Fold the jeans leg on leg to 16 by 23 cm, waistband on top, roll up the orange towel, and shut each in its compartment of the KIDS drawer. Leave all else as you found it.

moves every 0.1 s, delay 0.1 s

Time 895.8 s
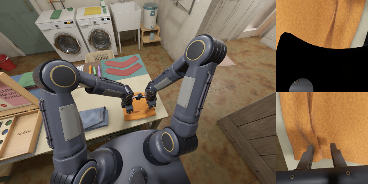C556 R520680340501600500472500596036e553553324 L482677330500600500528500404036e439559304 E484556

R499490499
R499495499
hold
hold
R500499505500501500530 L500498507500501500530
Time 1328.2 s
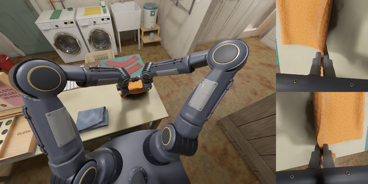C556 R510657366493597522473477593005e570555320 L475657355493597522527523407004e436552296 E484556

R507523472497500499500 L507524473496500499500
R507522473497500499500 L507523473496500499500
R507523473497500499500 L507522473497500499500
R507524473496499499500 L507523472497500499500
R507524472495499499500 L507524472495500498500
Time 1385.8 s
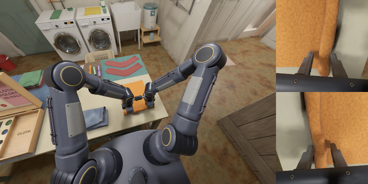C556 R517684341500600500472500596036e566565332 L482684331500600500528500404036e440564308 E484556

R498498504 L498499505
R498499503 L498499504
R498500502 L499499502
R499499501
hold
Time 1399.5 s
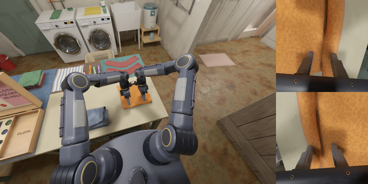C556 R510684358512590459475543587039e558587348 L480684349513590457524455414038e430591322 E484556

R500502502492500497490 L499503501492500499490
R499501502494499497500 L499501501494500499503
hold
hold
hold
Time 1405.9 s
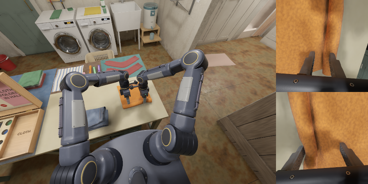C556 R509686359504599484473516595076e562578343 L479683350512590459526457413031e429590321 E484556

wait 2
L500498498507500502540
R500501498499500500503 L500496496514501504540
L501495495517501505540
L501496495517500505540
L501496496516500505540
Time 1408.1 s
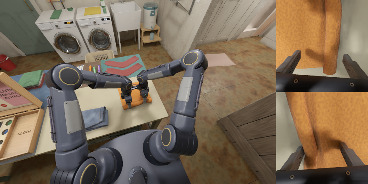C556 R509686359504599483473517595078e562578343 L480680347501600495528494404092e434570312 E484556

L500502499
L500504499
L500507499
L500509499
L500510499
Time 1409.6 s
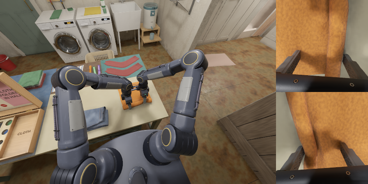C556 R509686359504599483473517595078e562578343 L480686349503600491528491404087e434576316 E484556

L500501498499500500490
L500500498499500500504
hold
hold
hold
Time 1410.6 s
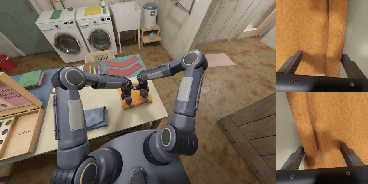C556 R509686359504599483473517595078e562578343 L480686349504599487528487405083e433577316 E484556

hold
L499501499499500500503
hold
hold
hold
hold
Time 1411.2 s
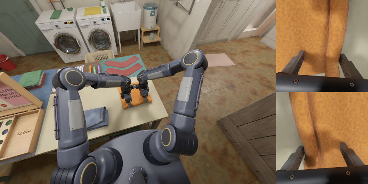C556 R509686359504599483473517595078e562578343 L479686349505599484528483405078e431579317 E484556

hold
hold
R500500501497499498490 L498501502496501499490
R500500503494499497490 L498500504493501498500
R500500503495500497490 L498500503
hold
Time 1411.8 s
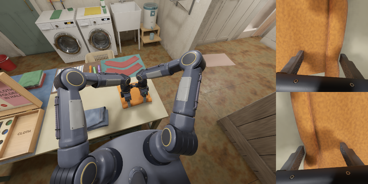C556 R509685361506598479473522594074e561580344 L479685351506597478527478406078e431581318 E484556

R500501498 L499502499
R500501498500500500503
hold
hold
R499500500494500499490 L499500500494499498490
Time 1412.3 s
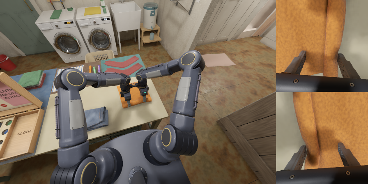C556 R509685361507598479473522594068e560580344 L479685351506597478527477406068e431582318 E484556

R499499501490500498490 L498499502489499497500
R499500502492500498490 L498500503492500498500
hold
L499502499499500500500
R500501498
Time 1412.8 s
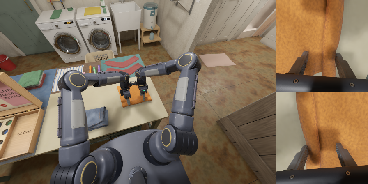C556 R509685362509595470474531591061e559584346 L479685352509595469526468409058e430586320 E484556

hold
L499502499
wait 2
R499501501495500499490 L498501502495500499490
R498501503491499498500 L498501505491500497500
R498501503493499498500 L498501504493500497500
R499502500497500499500 L498503501497500499500
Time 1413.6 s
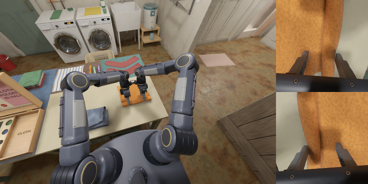C556 R508684363510593464474537589060e557586348 L478684353511592463526461411058e430590322 E484556

hold
hold
hold
hold
R500502501493500498490 L499501499493500499490
R500501503488500496500 L499501500488500497490
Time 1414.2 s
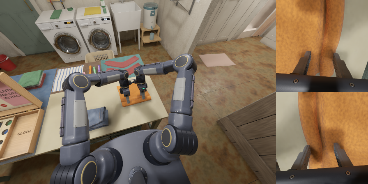C556 R508684363511592463474539588050e556587348 L478684354512591461526459412048e430591322 E484556

R500502502491500497500 L499500501491500497500
hold
hold
R501502498
L499501499500500500503
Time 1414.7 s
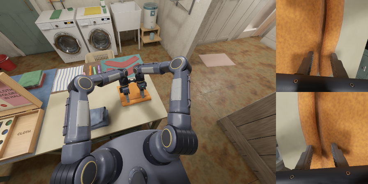C556 R508684364514587453475549584040e553592351 L478684354514586451524449418037e432598324 E484556

R501502498499500499500 L499501499500500500503
L499502499
hold
hold
R500502500493500498490 L499502503494500499490
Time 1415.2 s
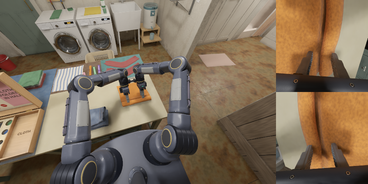C556 R508684365514587453476549583040e552592351 L478684354515586451524449418040e432597324 E484556

R500502501488500497490 L498502505489500498490
R500503501491500498490 L499501503492500498500
R500504500497500499500
hold
R500502497500500500503 L499502499500500500500
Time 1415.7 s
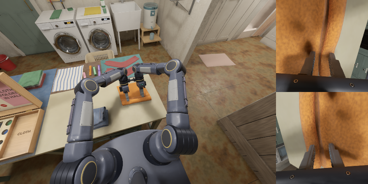C556 R508684366516581443477559577029e548598353 L478684355516580442523440423029e435605326 E484556

L499502499500500500503
hold
hold
R502502494 L501502496
R503502491 L502503492
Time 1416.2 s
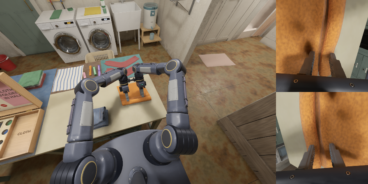C556 R508684365516581444477559578032e548597353 L478684355517580442523440423032e435605326 E484556

R504502486e507501500 L503503486
R505502482 L504502482
R505502480 L505503480
R506502480499500499500 L505503480
R505502481 L504503480
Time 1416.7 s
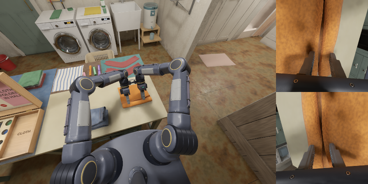C556 R510684358516581444477559578032e553595351 L480684349516580443523440423032e432600325 E484556

R506502481 L504503480
R506502480 L504503480
R506502481 L504502481
R505502484 L504503484
R503502487 L503503487499500500497
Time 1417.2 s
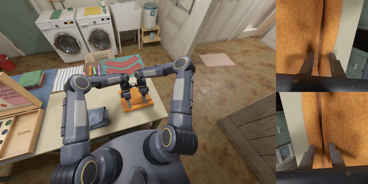C556 R513684350517581443477559578032e557591349 L482684340516580443523440423032e430595323 E484556

R502502492 L501502492499500500490
L500503495499500500490
L500503497500500500490
hold
hold
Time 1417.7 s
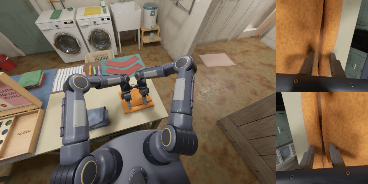C556 R513684348517581443477559577032e558590349 L483684338517580443523440423032e429594323 E484556

hold
hold
L499500498500500500510
hold
hold
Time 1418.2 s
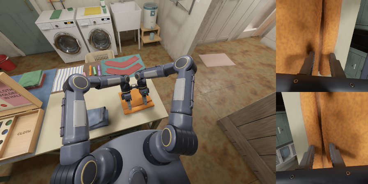C556 R513684348517581443477559577032e558590349 L483684337517580442523440423031e429594323 E484556

hold
hold
R500499499500500500500 L500500499500500500500
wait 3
R500499499 L500499499
hold
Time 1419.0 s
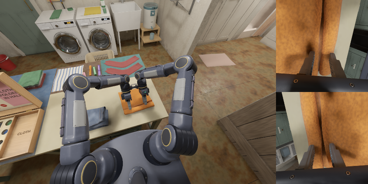C556 R513684348517581443477559577032e558590349 L483684337517580442523439424031e429594323 E484556

L500500499
hold
R500500499502500500513 L499501499501500500507
R499503500507500502500 L499502501505501501500
R499505501513500504500 L498504502508501503500
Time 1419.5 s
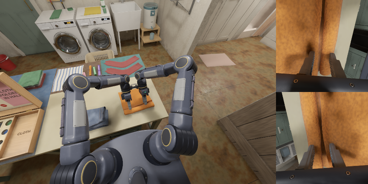C556 R513684348517581444477559578032e558589348 L483684337517580442523440423032e429594322 E484556

R499504502516500505500 L498504502510500503500
R499503503515500505500 L497504503510500503500
R499504502508501503500 L498504502506500502500
R499502501503500501500
R499501500501500500500
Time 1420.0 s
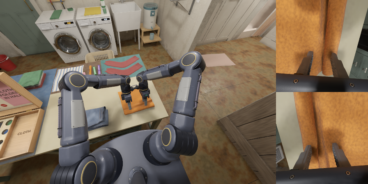C556 R513685349510592463474539589045e561581345 L482684339513588454524452416038e429588321 E484556

hold
hold
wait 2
R500495500505500501500
R500490501510500502500
R499491500508500502500
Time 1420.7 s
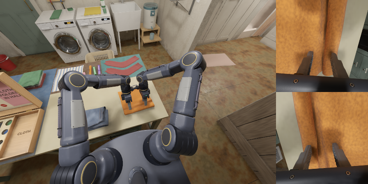C556 R513684349510594466474535590045e562579343 L483684339513588454524452415038e429588321 E484556

hold
hold
hold
R501498496506500502540
R503496492512500503540
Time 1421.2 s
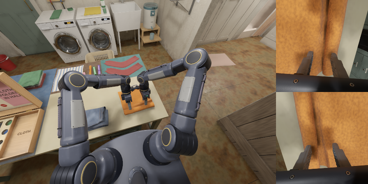C556 R512682349508596474473527592045e563575341 L483684339513588454524453415038e429588321 E484556

R503495490515500504540
R502495491514500504536
R501496494508499503500
R500498497
R500500499500500500500
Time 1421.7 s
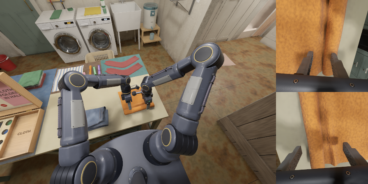C556 R514680346502600494472506596090e565565333 L483684339513588454524453415038e429588321 E484556

hold
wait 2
R499501500500500500494
R498504500
R498507500
R499509501
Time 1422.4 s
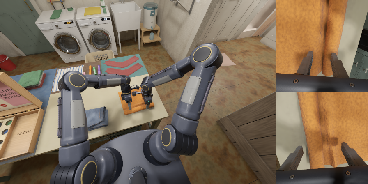C556 R513681346502600494472506596084e564566334 L483684339513588454524453415038e429588321 E484556

R499510501
R499510499e499510508
R499508499
R500506499
hold
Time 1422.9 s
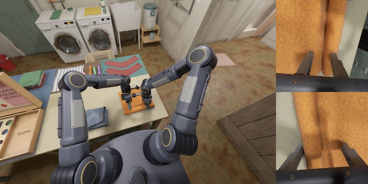C556 R513687346502600494472506596084e563570337 L482685339513588454524453415038e429588321 E484556

hold
hold
R500500502499501499505
R500501504
hold
hold
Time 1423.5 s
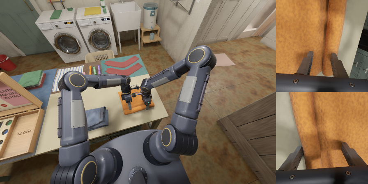C556 R513687347502600494473507596083e563571338 L483685339513588454524453415038e429588321 E484556

hold
hold
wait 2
L499497500506500501500
L498492501510499502500
L499492500508499502500
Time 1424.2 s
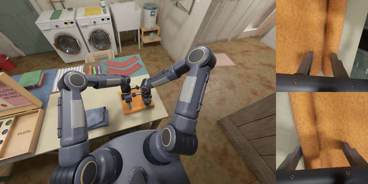C556 R513687348502600494472506596088e563571338 L482684339512590457525456414039e429586320 E484556

hold
R500501499
hold
L500499498501500500540
L500498497506501502540
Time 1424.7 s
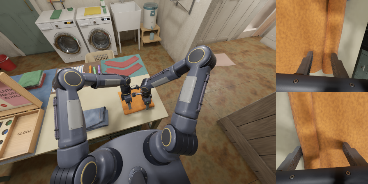C556 R513687348502600494473506596088e563570338 L482682339511593464526462411039e429582318 E484556

L501497496511501504540
L502496495514500504540
L501496494514500504529
L501495495514500504500
L501495495513500504500
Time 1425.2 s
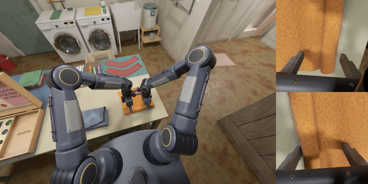C556 R513687348502600494473506596088e563570338 L483681338505598481527481406079e432572313 E484556

L501497496508500502500
hold
hold
hold
hold
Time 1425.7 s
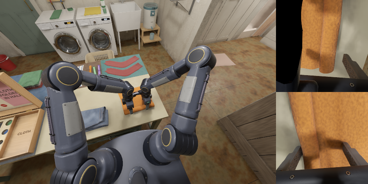C556 R513687348502600494473506596088e563571338 L483680336502600494528493404092e436566309 E484556

hold
L499502500
L499504502501500501500
L499507503
L499510502
L499511501
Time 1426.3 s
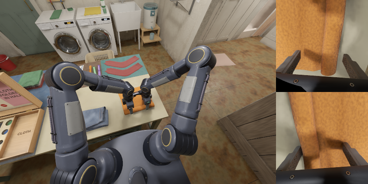C556 R513687348502600494473506596088e563571338 L483682338501600494528494404092e437567310 E484556

L499510500
L499508499
L499506499
L500503499
hold
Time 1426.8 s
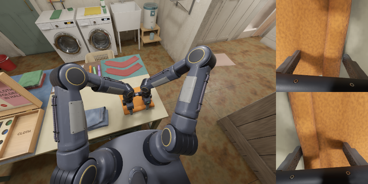C556 R513687348502600494473506596088e563571338 L483687338501600494528494404092e438570313 E484556

hold
R500500500497500499493 L499500500498500498490
R499499500495500499500 L499499501496500497490
R499500500 L499499501496500498490
R500501499498499500504 L499500500
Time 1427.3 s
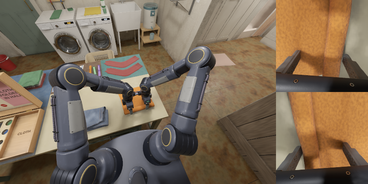C556 R513687348503600491473510596088e563571338 L483687339503600492528491404092e437571313 E484556

hold
L500501498499500500503
hold
hold
hold
hold
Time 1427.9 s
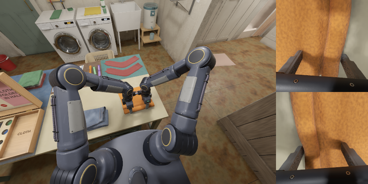C556 R513687348502600490472510595082e564572338 L483687339503600491528490404085e436571314 E484556

hold
R499499500495501498494 L499500500495500499490
R499498500492501497500 L499498501492500498490
R499498500494500498500 L498499501493500498490
R499500499497500499500
hold
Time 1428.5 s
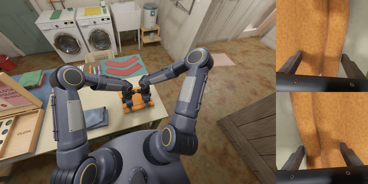C556 R513686349505599484473517595076e563574340 L482686339505599484527483405084e433574315 E484556

L500501497499500500503
hold
L500501498
hold
hold
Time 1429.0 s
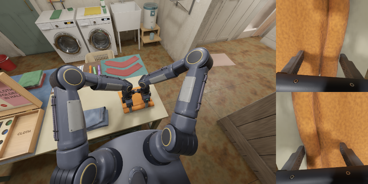C556 R512686349505598483473517595076e563574340 L482686339505598483528482406078e433574315 E484556

R500499501494500498492 L499500501495500498490
R500498502490499497500 L499499502491500497490
R499499502491499498500 L499500502492500497490
R499501500496500499504
R500502498499500500509
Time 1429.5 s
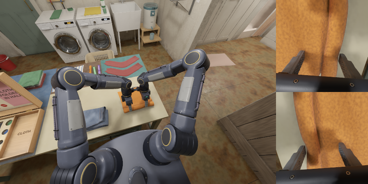C556 R512685350508596474473527592068e563577342 L482685341508597475527474407068e431578317 E484556

L500501497499500500503
hold
hold
hold
hold
R499500501494500498490 L499501501493501498490
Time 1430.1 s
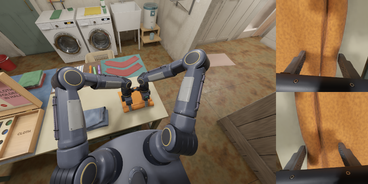C556 R512685350507596475473527593070e563577342 L482685341508597475527474407070e431578317 E484556

R499499503490500497490 L498500503489501497500
R499500502492500498490 L498500503492500497500
L499502500496500499500
hold
hold
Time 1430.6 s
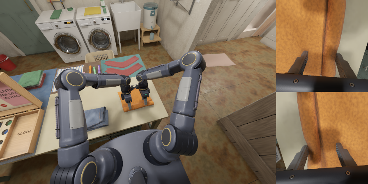C556 R512684351510594466474535590060e561580344 L482684342510593465526464410060e430583319 E484556

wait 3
R500501501500500500507 L499502501500500500506
R499501503 L499502503501499500500
R499501503
L499502501500500500500
hold
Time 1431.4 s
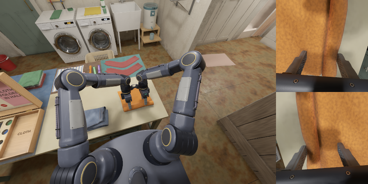C556 R512684353510594466474535590067e561581345 L481684343510594466527465410065e430583319 E484556

L499502499
hold
hold
R499501503498500499495 L498502502497500499495
R498500505496500498500 L497501505495500499500
R498501504 L497501504496500499500
